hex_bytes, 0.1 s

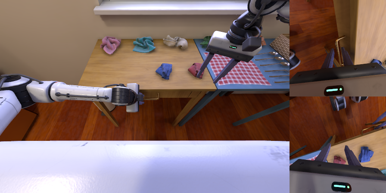R 275 327 304, 0 100 0, -89 0 46, 60. L -18 521 305, 26 85 45, 1 -47 88, 31. Base. Head 0 58. Camera 1273, 0 85 53, 100 0 0

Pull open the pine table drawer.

8008008008008008008818007FF8227F17F37FEC1D800800800800800
